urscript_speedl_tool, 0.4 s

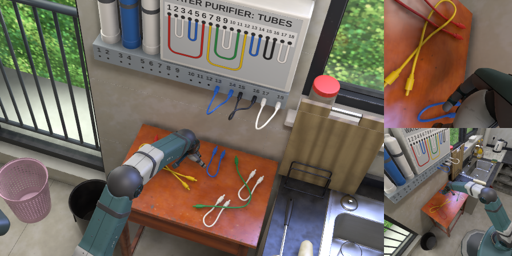R 102 1536 1079, 57 81 -14, -34 38 86, 12, tips 15 28 124, 15 66 125, 6 43 74. Base. Camera 1649, 3 78 63, 100 -4 0

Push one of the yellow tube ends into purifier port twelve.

speedl(in_tool([0.069, 0.019, 0.002, -0.09, 0.62, 1.03]), a=5)
rq_move(221)
set_thumb([0.000, 0.000, 0.000])
set_index([0.000, 0.000, 0.000])
set_middle([0.000, 0.000, 0.000])
set_base([0.000, 0.000, 0.000])
